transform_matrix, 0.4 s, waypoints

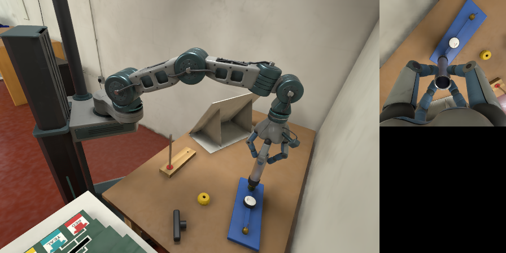R 523 -494 925, 0 0 -100, -57 82 0, 32, tips 0 -26 156, 26 0 156, 0 25 156, -26 0 156. Base. Camera 34 -854 1372, 38 75 -54, 91 -41 8
matrix: -0.824 -0.567 -0.004 0.523 -0.567 0.824 -0.003 -0.494 0.006 0.000 -1.000 0.925; gripper: 0.032; thumb: 0.000 -0.026 0.156; index: 0.026 0.000 0.156; middle: 0.000 0.025 0.156; ring: -0.026 0.000 0.156
base: 0.000 0.000 0.000

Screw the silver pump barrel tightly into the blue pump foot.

matrix: -0.824 -0.567 -0.004 0.524 -0.567 0.824 -0.004 -0.495 0.006 -0.001 -1.000 0.915; gripper: 0.017; thumb: 0.000 -0.022 0.154; index: 0.016 0.001 0.152; middle: 0.000 0.016 0.153; ring: -0.016 0.001 0.152
